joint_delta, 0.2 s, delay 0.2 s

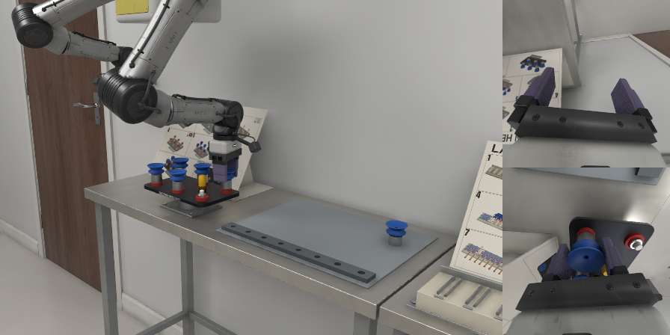R joints -37 -7 -24 114 -19 -82 75, 137 -65 106, 0 0 -100, -83 -55 0, 51. L joints -66 18 39 130 44 -76 -16, 24 475 231, 0 0 -100, 0 100 0, 94. Torso joints 675. Base. Camera -477 -1253 489, 49 83 -26, 86 -50 1

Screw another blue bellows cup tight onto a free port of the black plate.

R494487512499495507554510 B500500500
